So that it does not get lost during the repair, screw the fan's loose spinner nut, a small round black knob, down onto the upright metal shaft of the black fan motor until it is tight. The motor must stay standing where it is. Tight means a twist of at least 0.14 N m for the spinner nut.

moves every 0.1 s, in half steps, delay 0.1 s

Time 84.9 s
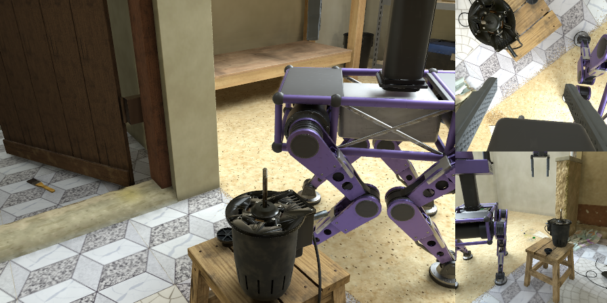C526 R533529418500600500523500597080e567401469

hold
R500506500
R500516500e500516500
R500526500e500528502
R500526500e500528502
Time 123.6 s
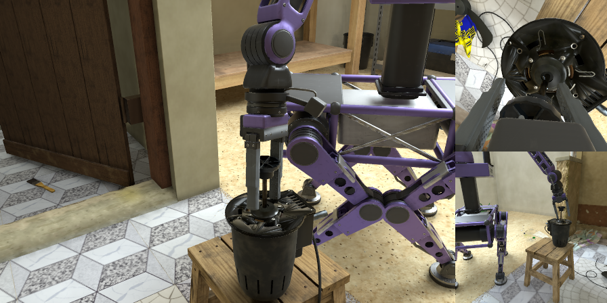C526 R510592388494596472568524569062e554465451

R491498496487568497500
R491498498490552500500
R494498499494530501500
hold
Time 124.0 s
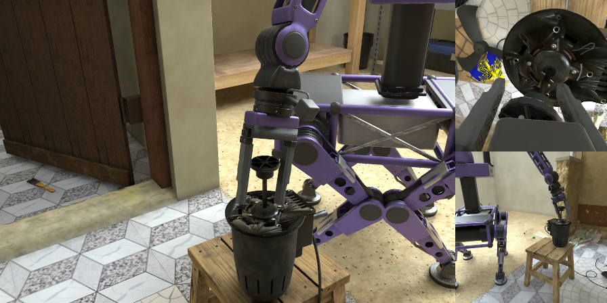C526 R508591387482594469592527529062e559463448

R500500500498502500500
hold
R500500500500500500500
hold
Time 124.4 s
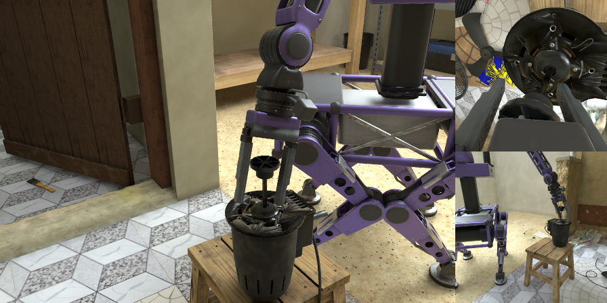C526 R508591388481593469592528527062e558463448

R500500500500500500483
hold
hold
hold
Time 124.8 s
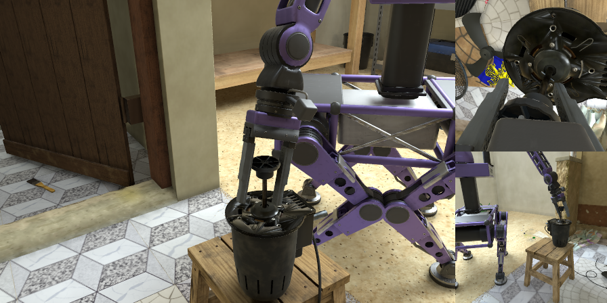C526 R508591388481593469592528527047e558463448

hold
R500502502504500501497
R499504506511502502500
R498504511515504505500
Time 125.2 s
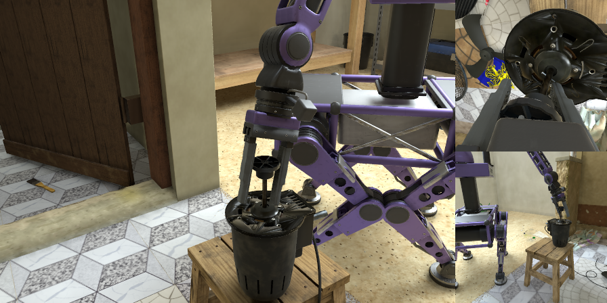C526 R508591388481594471592527527047e559464448

R495504513522506508500
R493504516526508509500
R492502518527508511500
R493502514521506510500
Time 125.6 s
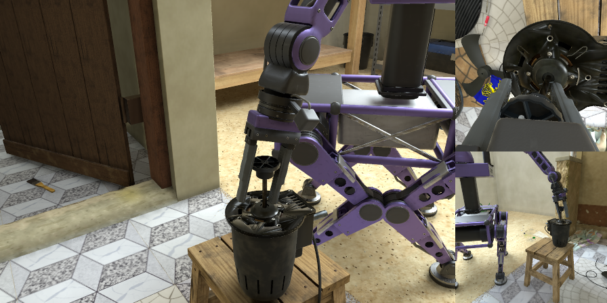C526 R507591390477596486593526527047e569469443

R496500509514502507500
R497500507
R497500505505502503500
R497500505505502503500
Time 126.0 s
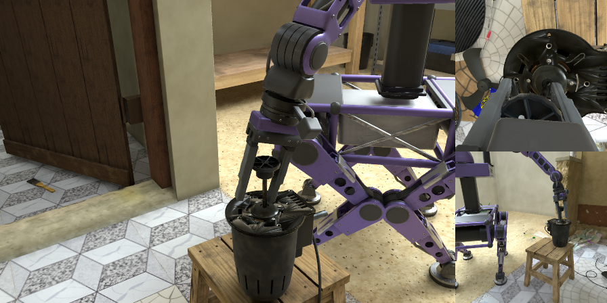C526 R507591392474596495592527527046e574475441

R497500505505500503500
R498500502505500503500
R498500502502500502515
R502500498498488498500
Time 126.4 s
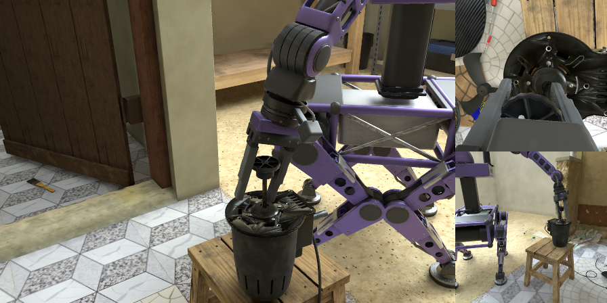C526 R507592392473596498592527528056e575476441

R505502493495470495500
R510502490492446491500
R514502489491426488500
R517498486491416486500
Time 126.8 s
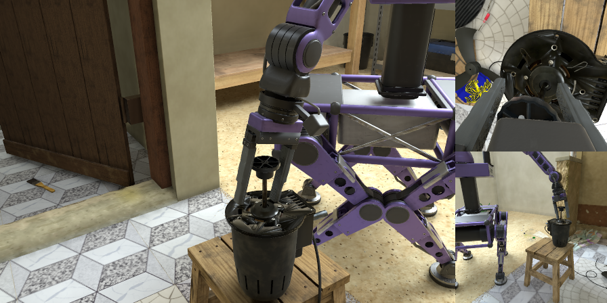C526 R508592391482597485578524558061e566469445

R517498486491414486500
R518496490491414486500
R520498496491414486500
R518498500491414486500
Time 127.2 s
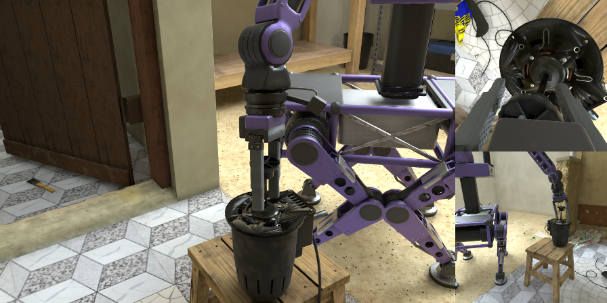C526 R512592388503597475537523590061e552468452

R519498502493414485500
R515498505495426487500
R512500508496446489500
R508500507498468492500
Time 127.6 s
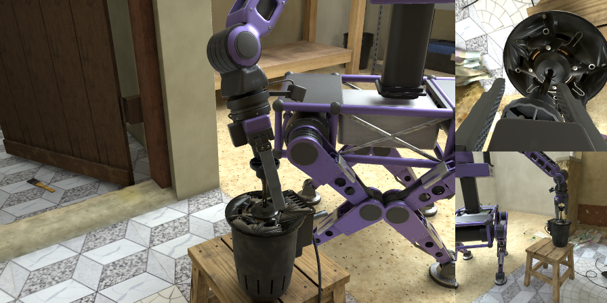C526 R516591389529593479481527594061e545484461

hold
R502500500500498500500
hold
hold
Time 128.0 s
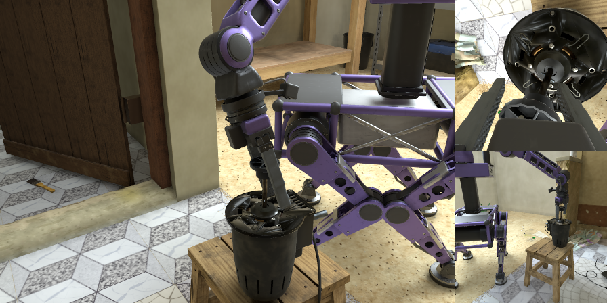C526 R517591390531593480476528593061e546488461

R500500500500500500483
hold
hold
hold
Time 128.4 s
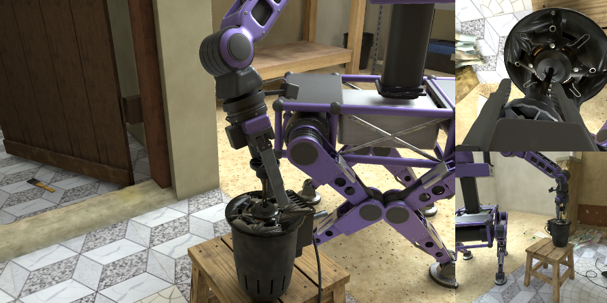C526 R517591389531593480476528593047e546488461

hold
R498500498499502504497
R495500497498502509500
R491502496495504515500
R489502494492506522500
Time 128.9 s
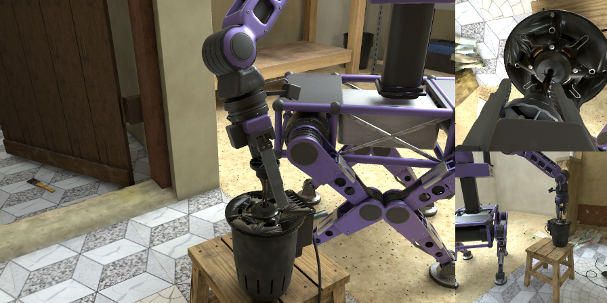C526 R516591389528594480476527593046e545484460

R487500495491508524500
R484500493491508526500
R487500495492504522500
R491498496495502513500
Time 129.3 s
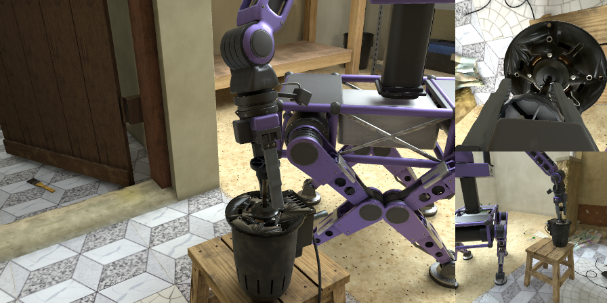C526 R513592389510596474476527593047e546470457

R495498497497502507500
R495498497497502507500
hold
R498498498497500505500
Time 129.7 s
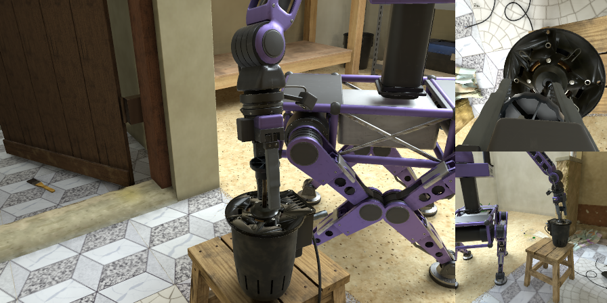C526 R512592388505596473476527593046e547468457

hold
R500498498498502502515
R498498498500514500500
R494498499502530498500
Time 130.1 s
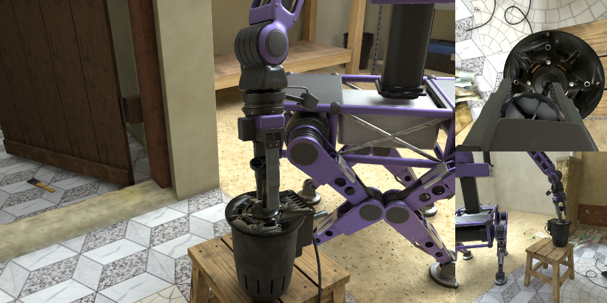C526 R512592388502596473476527593048e547468456

R495502503504550491500
R497502503505570487500
R497502503503580485500
R498502500499582484500
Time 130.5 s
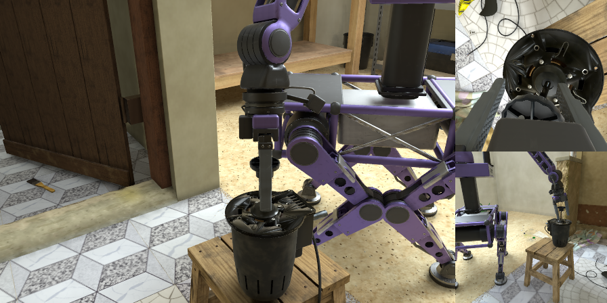C526 R511592388498597476520524595061e553467452

R496500499493582485500
R495498497489582488500
R493498497488582490500
R489498498485582495500
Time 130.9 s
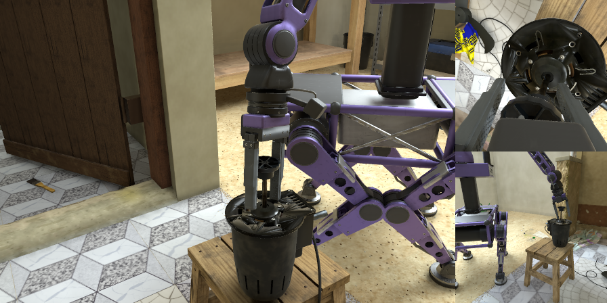C526 R510591388492596473573524564061e557465449

R489498498485570499500
R492498500490552500500
R494500499494532501500
hold
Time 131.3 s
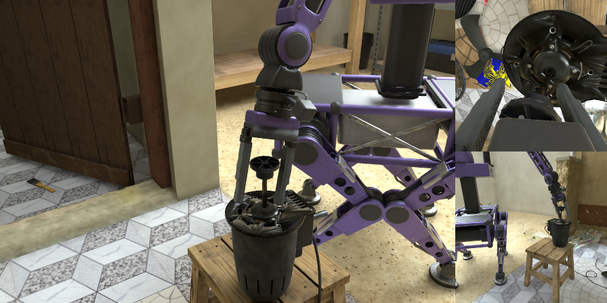C526 R508591388481594471593527524061e561464447

hold
hold
hold
R500500500500500500483
hold
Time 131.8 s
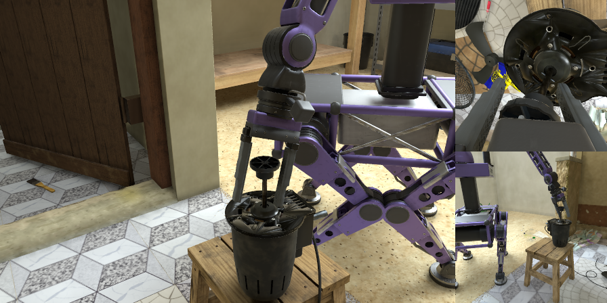C526 R508591388479593471594527519061e563464446

hold
R502500500
hold
R500502502504500501497
R499502506509502502500
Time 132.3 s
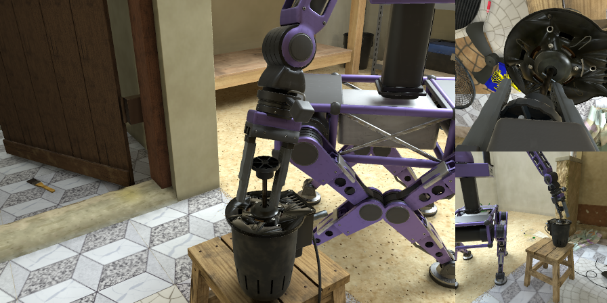C526 R507591388478594472594527519047e563465446

R498502511515506503500
R497502513521508504500
R495502515526508507500
R493500516528506508500
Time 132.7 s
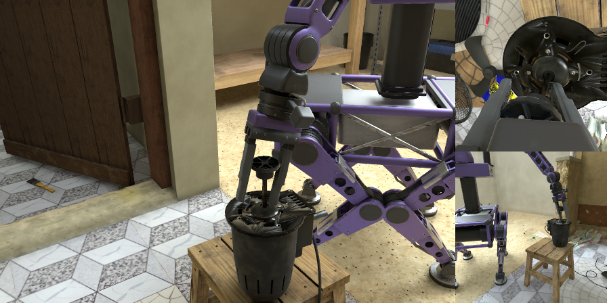C526 R507591390477596483595526518047e569469443

R493500516524506509500
R494498511518504508500
R495498507509502504500
R497498503505500503515
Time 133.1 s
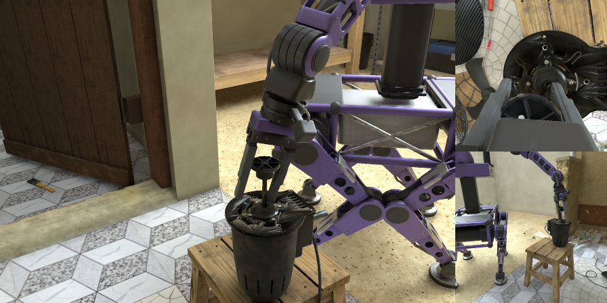C526 R507592392473596499595527519047e576478441

R500500498500488500500
R507502494495470495500
R510502490492450491500
R513502485490430490500
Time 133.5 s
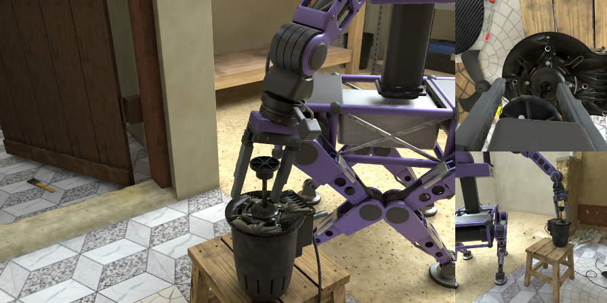C526 R507592392476597494591525533062e575476441

R515500484489420488500
R517498486489418486500
R518496488489416486500e417494544
R517496492489416488500e432510543
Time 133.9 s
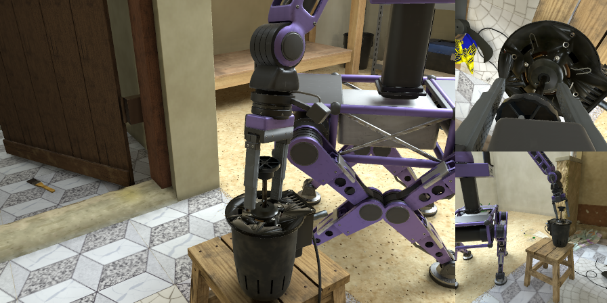C526 R511592389493597477561523576062e560467448

R520498496491418486500
R518498500491418486500
R515498505491430488500
R511498506494448489500
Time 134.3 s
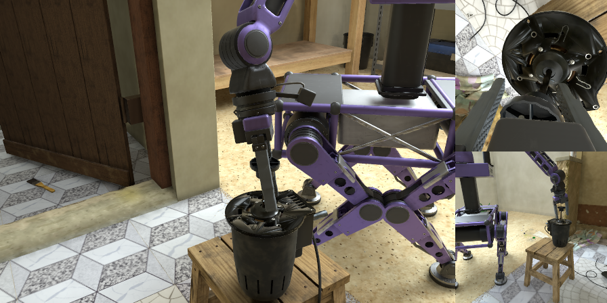C526 R515591388519595473508526596062e547473456

R507500503497468495500
hold
R500498500
hold
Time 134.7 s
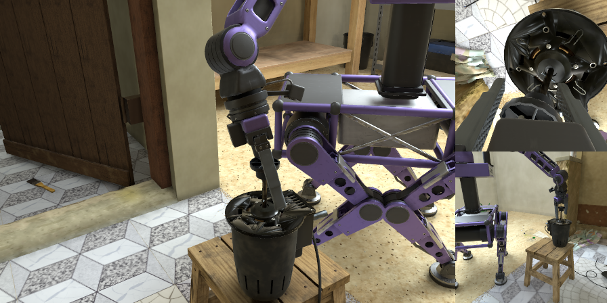C526 R516591389527593475490528596062e545480459

R500500500500500498483
hold
hold
hold
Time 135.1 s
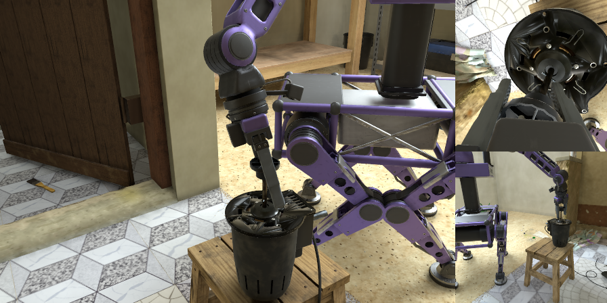C526 R516591389528593475491528595047e545481460

hold
R498502500501502504496
R496502501500504510500
R492504500499504516500
R489504498498506521500
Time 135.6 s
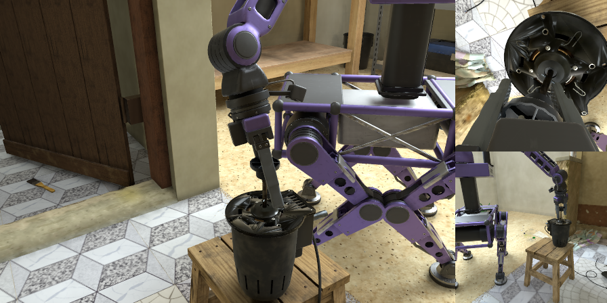C526 R515591389523594475491528596047e546478459

R485504497498506527500
R485502497496506528500
R489500496496506521500
R493500497497504515500
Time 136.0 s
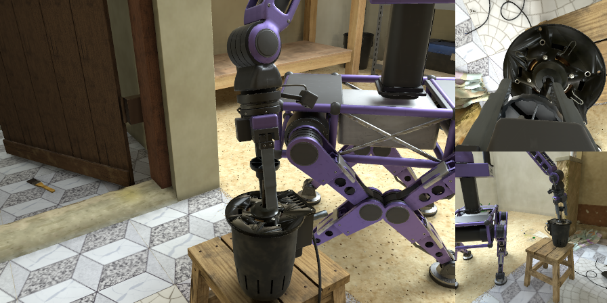C526 R512592388504596474491527596047e549468454

R498500498497502507500
R500500498497502505500
R500500498497502505500
R500500498
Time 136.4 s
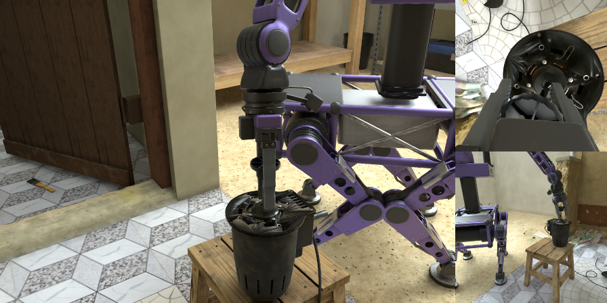C526 R511592388500596473491527596047e551467454

R500500498498500502500
R498500498498500502515
R498500498498514500500
R494500499502532498500
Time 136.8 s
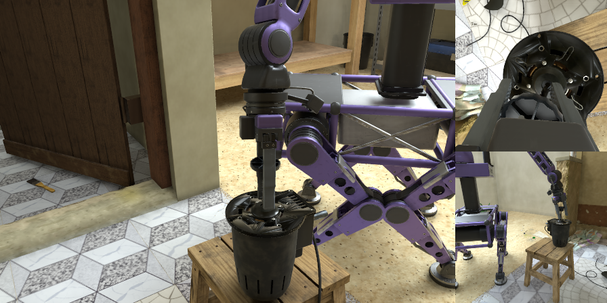C526 R511592388499596473492527596054e551467453

R492500502503554493500
R497500503501574487500
R497500503499584484500
R496500501497586484500
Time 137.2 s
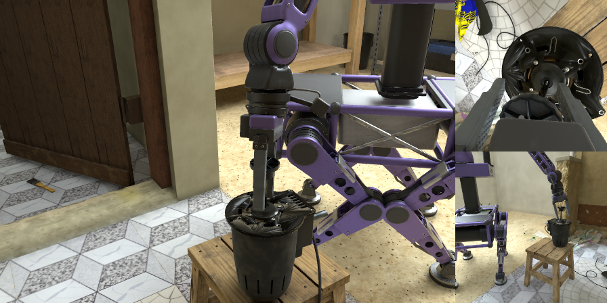C526 R510592389494597476537525590062e556467450

R494500499493588487500
R496500499488588490500
R492500500485586495500
R488498501485586499500
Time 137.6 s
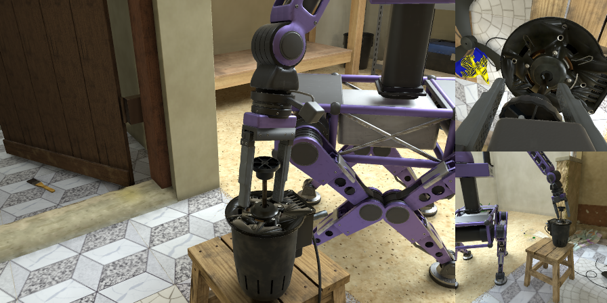C526 R509592389487596475585524546062e561467447

R488498501486574501500
R492498502488556503500
R494498501495534503500
hold
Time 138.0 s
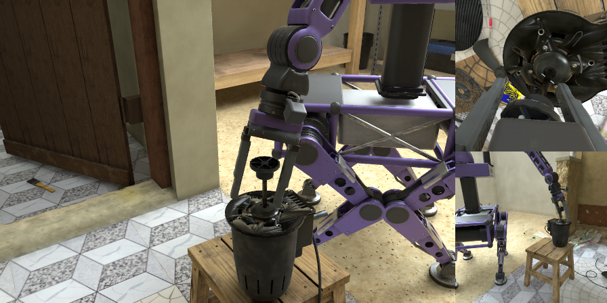C526 R507591389473593477596527496062e572468442

hold
hold
R500500500500500500483
hold
hold
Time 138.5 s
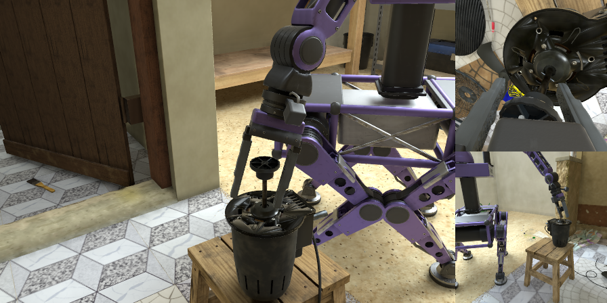C526 R507591389472593477596527495056e572468442

R502502500500500500495
hold
R501502504504500499500
R501502506508502500500
